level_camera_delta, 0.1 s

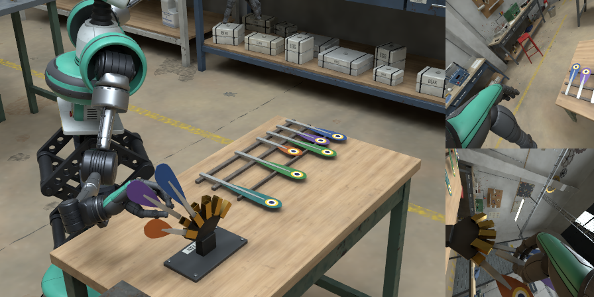R -165 824 1238, 87 20 -45, 45 -66 59, 7, tips 15 36 124, 24 58 125, 6 58 125, -9 41 58, -21 38 54. L 37 664 2137, 0 100 0, -96 0 -29, 96, tips 15 12 123, 21 -106 124, 4 -106 125, -13 -107 122, -28 -104 102. Base. Camera 1015, -2 48 88, 100 4 0

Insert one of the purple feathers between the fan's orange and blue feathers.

R504508502499499503493t501515494i498491497m500493497r500500500l500500500 L500500500 B500500500
